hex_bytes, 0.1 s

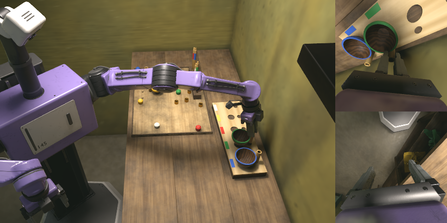R -369 876 442, 0 100 0, 73 0 68, 94. L 356 948 841, 21 97 -15, 58 0 82, 19. Base. Camera 1058, 0 70 71, 100 0 0

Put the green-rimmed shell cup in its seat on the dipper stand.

80080080080080080000080D80081B800800800FFF800800800
